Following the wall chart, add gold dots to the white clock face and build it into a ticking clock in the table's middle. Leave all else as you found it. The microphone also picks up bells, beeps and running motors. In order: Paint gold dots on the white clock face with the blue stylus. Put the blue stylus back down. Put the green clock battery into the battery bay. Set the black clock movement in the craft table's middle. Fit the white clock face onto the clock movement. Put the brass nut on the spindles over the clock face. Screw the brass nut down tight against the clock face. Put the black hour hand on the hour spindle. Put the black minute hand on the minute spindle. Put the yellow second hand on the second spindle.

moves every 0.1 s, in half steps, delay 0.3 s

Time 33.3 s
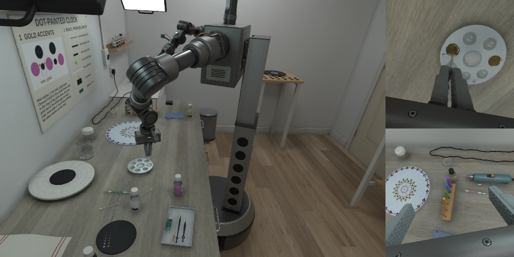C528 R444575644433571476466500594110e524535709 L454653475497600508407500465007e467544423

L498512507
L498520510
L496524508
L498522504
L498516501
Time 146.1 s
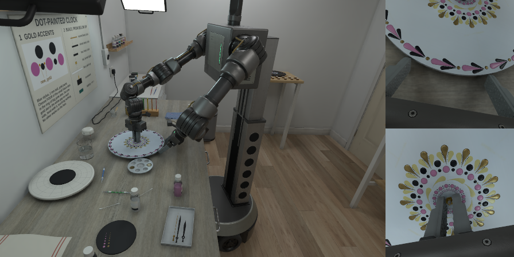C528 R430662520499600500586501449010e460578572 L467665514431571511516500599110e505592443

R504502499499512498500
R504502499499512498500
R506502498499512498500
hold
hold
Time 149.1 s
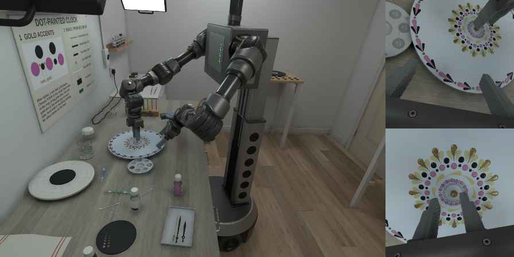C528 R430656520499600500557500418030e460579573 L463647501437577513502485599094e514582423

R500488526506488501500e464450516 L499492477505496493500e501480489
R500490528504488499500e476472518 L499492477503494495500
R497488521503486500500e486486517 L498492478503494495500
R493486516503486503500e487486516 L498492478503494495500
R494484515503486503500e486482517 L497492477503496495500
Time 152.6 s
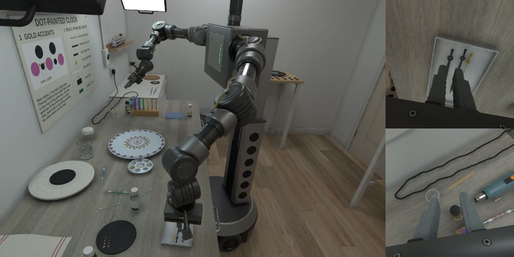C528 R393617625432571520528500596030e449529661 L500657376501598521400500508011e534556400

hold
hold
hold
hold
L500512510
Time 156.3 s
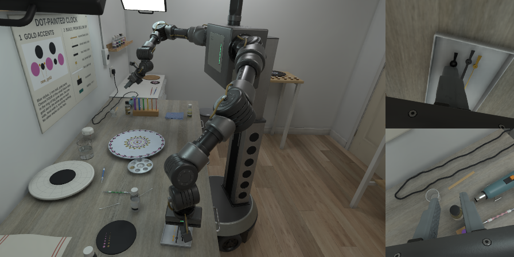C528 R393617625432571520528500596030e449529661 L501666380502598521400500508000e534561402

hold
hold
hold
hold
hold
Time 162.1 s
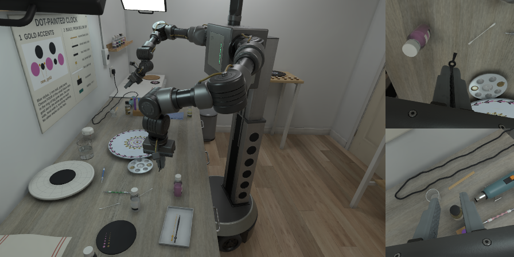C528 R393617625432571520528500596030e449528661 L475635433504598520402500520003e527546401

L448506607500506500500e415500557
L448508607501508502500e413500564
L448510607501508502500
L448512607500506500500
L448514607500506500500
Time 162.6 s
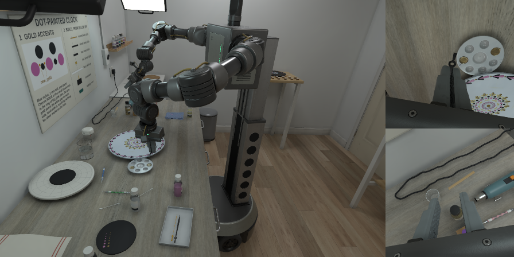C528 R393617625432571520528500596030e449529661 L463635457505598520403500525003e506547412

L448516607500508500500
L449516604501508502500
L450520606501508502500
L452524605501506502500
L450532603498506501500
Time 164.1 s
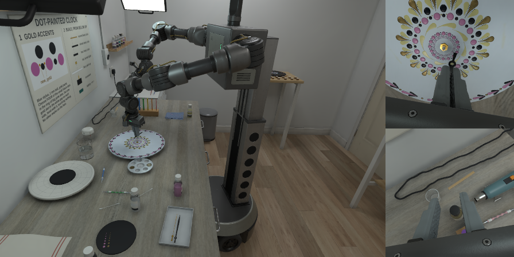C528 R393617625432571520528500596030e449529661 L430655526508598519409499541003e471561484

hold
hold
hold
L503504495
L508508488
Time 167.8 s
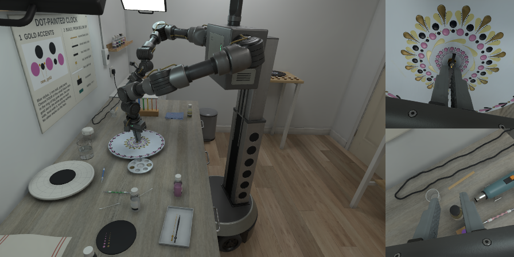C528 R393617625432571520528500596030e449529661 L432660522508598519409499541006e473564480

L499500496
hold
L497500500
L498500501
L498496501
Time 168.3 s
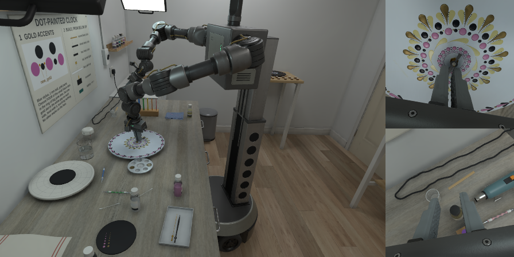C528 R393617625432571520528500596030e449529661 L433660522508598519409499541006e473564479

L500492500
L499494496
L496498493
L496500493
hold
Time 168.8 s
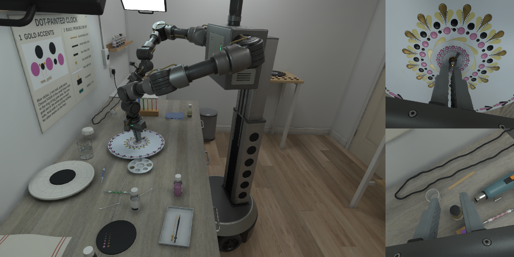C528 R393617625432571520528500596030e449529661 L432659522508598519409499541006e473564479

L502504499
L500508500
L500512500
L500512500
L500516500
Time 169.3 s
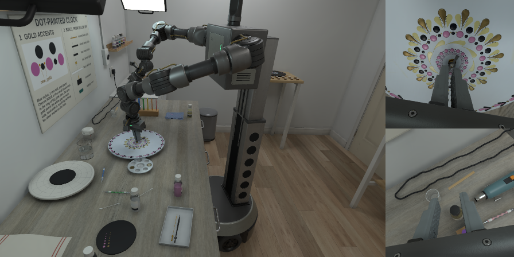C528 R393617625432571520528500596030e449529661 L432659521508598519409499541006e473563479

L500520500
hold
hold
hold
L502510499
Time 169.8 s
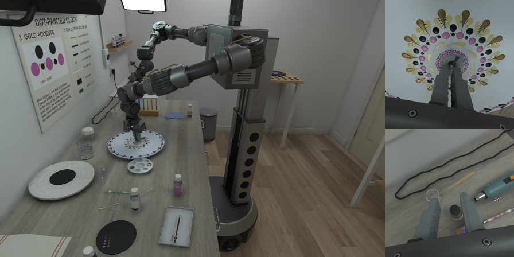C528 R393617625432571520528500596030e449529661 L432660521508598519409499541006e473564480

L502498499e496492495
L502480499
L503460495
L514448470500498500500
L529446440500496500500
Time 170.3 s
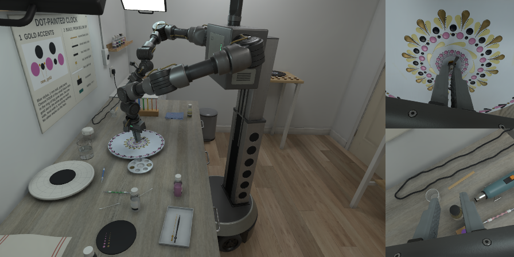C528 R393617625432571520528500596030e449529661 L432660521508598519409500541006e473564480

L538452411500494500500
L543460395502494499500
L545470388502494499500
L548480388499492498503e548480388
L549488390499492498500e551480398
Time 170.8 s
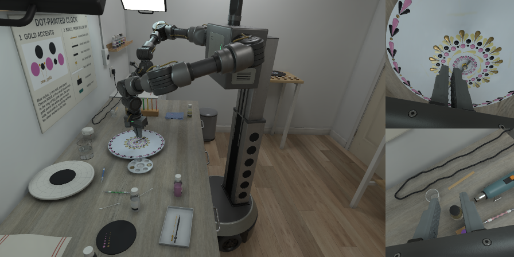C528 R393617625432571520528500596030e449529661 L437648508507598519407499538006e474557462

L551492388500494500500
L549492387502494499500
L549496387502494499500
L546498387499492498500
L548498388499492498500
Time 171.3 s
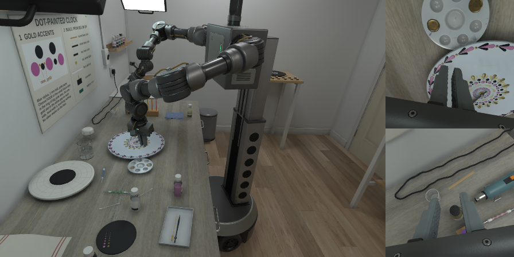C528 R393617625432571520528500596030e449529661 L449643480506598520405499532008e487552433

L548498388500494500500
L549500387500494500500
L549502387500492500500
L548504385500492500500e567482455
L546506387500492500500
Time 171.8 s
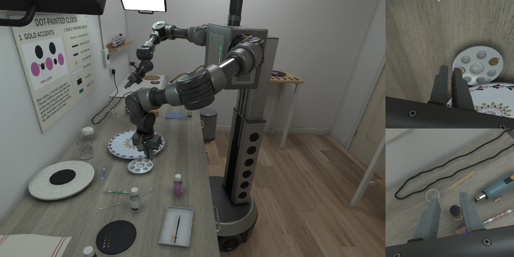C528 R393617625432571520528500596030e449529661 L461643451505598520404499527008e505550414

L548506388500494500500
L548508388500494500500
L548508385499492498500
L548512385499492498500
L548514388500492500500
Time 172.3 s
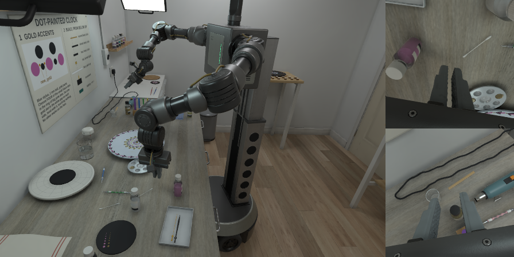C528 R393617625432571520528500596030e449529661 L474644423504598521402499520008e522546403

L547520391500494500500
L547524391500494500500
L546534392498492501500
L543542398498492501500
L531544425
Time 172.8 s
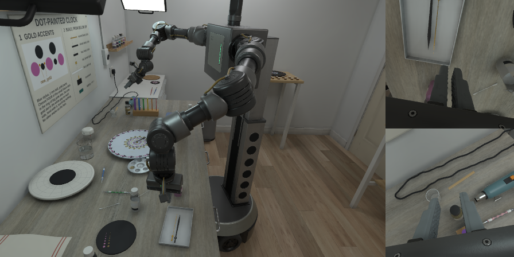C528 R393617625432571520528500596030e449529661 L486648394503598521401500514008e532546399

L519538454499498498500
L508524481
hold
hold
hold
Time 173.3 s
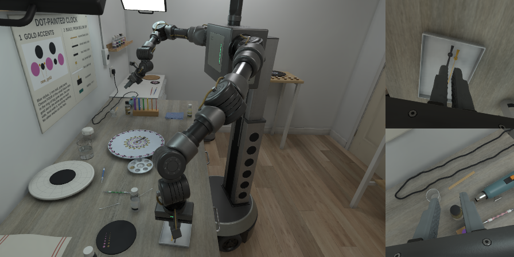C528 R393617625432571520528500596030e449529661 L494657375502598521400500510008e526555403

hold
L497502503498514507500
L498502507496530517500
L500500510493546524500
L500498513492554528500e564468471
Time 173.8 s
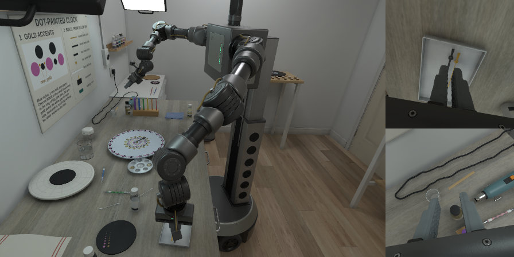C528 R393617625432571520528500596030e449529661 L494658375502598521401500510008e525556404

L496500514490560529500
L496502517489562530500
L494502515486562530500
L497502515482560528500
L497502513480560527500
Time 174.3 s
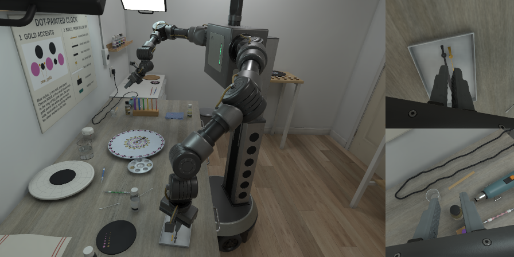C528 R393617625432571520528500596030e449529661 L493658378491598517413484547008e538550398

L499502514478560526500
L497504513476560525500
L497506513476558525500
L496508511473558524500
L498510507472556523500
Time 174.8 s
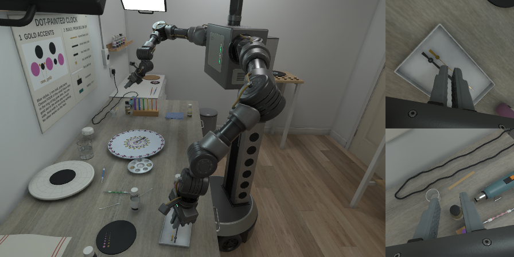C528 R393617625432571520528500596030e449529661 L492659382473596510460480589008e550547395

L497512505476544518500
L497512503483530511500
L500508503492516506500
L500504500497506503500
hold
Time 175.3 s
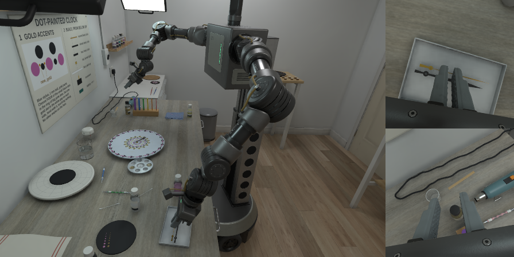C528 R393617625432571520528500596030e449529661 L491661384459591505506498600008e556548395

hold
hold
L498506501
L500512503
L500516503
L501516502
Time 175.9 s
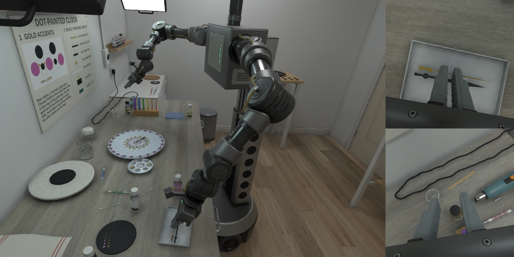C528 R393617625432571520528500596030e449529661 L491662384458591504511500599008e556548395

L500512500
L500506500
hold
hold
hold
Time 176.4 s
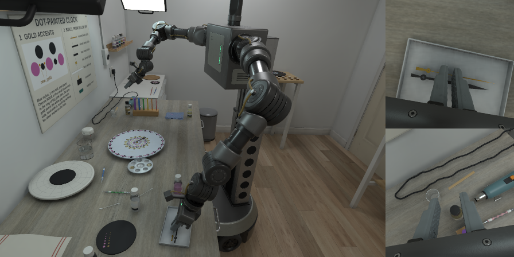C528 R393617625432571520528500596030e449529661 L491666384458591504510500599008e554551395

L503500500
L506500501
L507500499
L510500500
L512500498
L512500498
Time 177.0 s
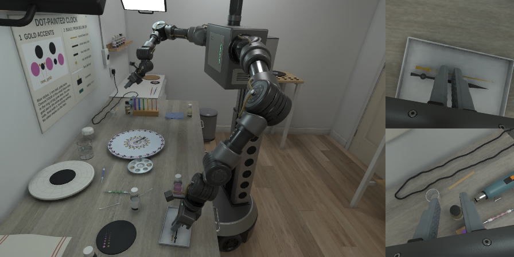C528 R393617625432571520528500596030e449529661 L492666384458591504510500599008e554551395

L509500498
L506500501
hold
hold
hold
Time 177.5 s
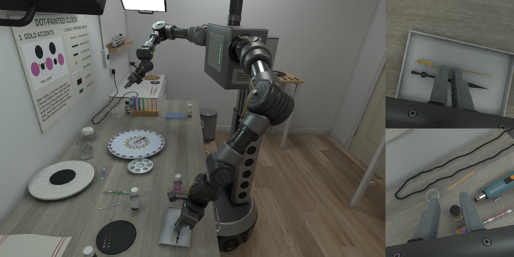C528 R393617625432571520528500596030e449529661 L494666384458591504510500599008e556550395

L500486500
L500472500502496499500
L502464499511482494500
L503470497520464486500
L502476493526452481500e485486497
L501482492528446477500
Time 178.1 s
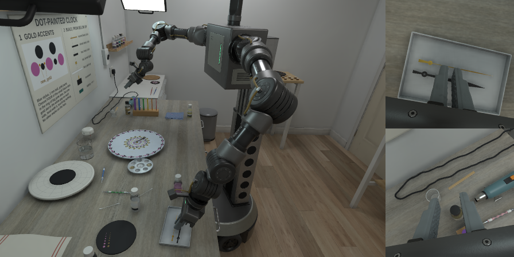C528 R393617625432571520528500596030e449529661 L494662384459591504508499600008e558549395

L501486489527444476500
L501486489525442474500
L503486485522442474500
L501488486521440475500
L501490486518440475500
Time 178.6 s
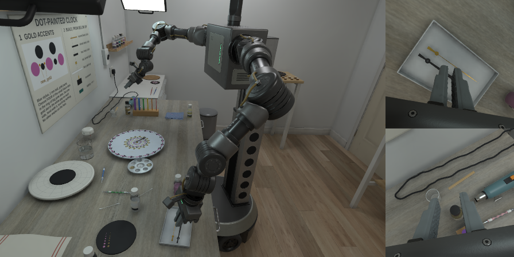C528 R393617625432571520528500596030e449529661 L495658382470595509469481593008e555545394

L503492485517440473500
L502492483514442470500
L502496483511442470500
L499500486510442471500
L500508487508444472500
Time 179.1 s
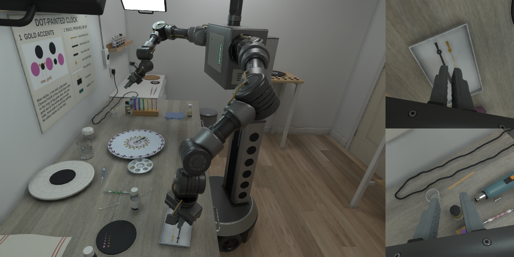C528 R393617625432571520528500596030e449529661 L496654378487598516420480556008e546547395

L501516492505458478500
L502524496503474485500
L502518499
hold
hold
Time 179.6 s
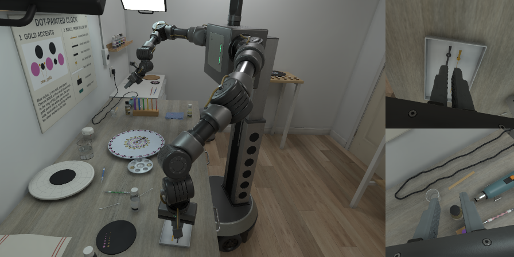C528 R393617625432571520528500596030e449529661 L496656375501598520401498515008e531553401

L500498500500500500500
hold
L500500500
L502508506
L504518515
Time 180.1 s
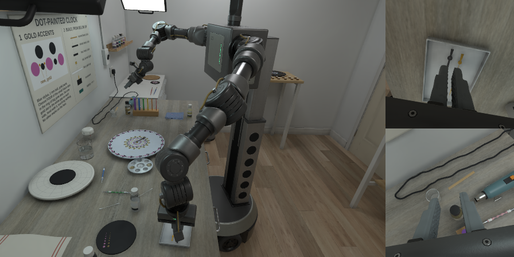C528 R393617625432571520528500596030e449529661 L496658375502598521401500512008e527556403

L505528519
L505532519
L503530513500502500500
L501524507
L500518503
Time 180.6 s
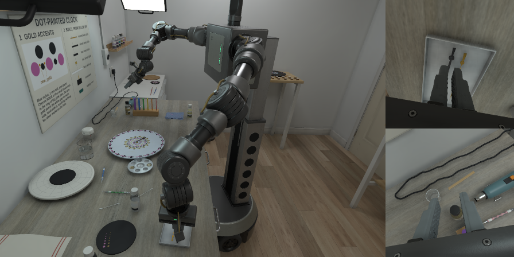C528 R393617625432571520528500596030e449529661 L497662377502598521401500512008e528557403

L500512500
L502506499
hold
hold
hold
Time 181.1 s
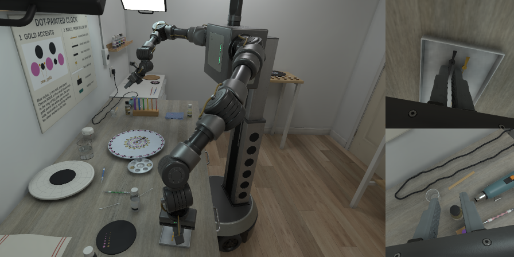C528 R393617625432571520528500596030e449529661 L496666379503598521401500513008e527561405

L503504500500500500492
hold
hold
L500504500
hold
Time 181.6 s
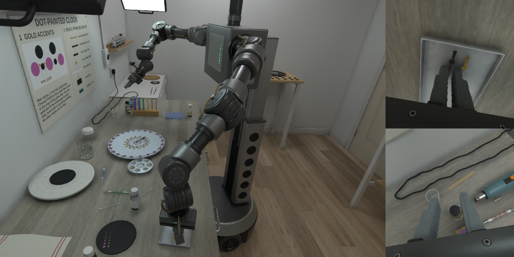C528 R393617625432571520528500596030e449529661 L497666379502598521401500513003e527561405

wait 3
L500502500
L500498500
L500492500
L500482500
L500468503
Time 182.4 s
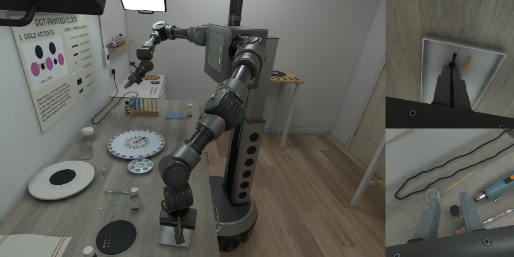C528 R393617625432571520528500596030e449529661 L497666379502598521401500513002e527561405

L496454511
L487432529500502500500e535438474
L478414549500506500500
L471410568500506500500
L465420580500506500500
